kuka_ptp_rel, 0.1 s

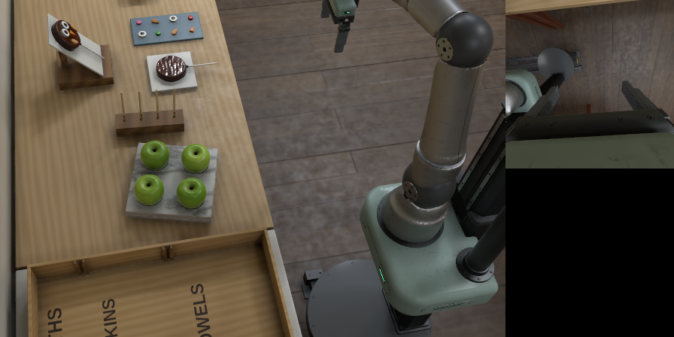R joints 72 5 -1 101 0 75 -73, 167 -406 303, 0 0 -100, 0 -100 0, 110. Torso joints 518. Camera 653 666 1389, -16 -54 -83, -98 21 6

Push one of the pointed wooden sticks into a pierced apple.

PTP_REL {A1 -0.45, A2 0.20, A3 0.25, A4 -0.07, A5 -0.03, A6 -0.12, A7 0.71}
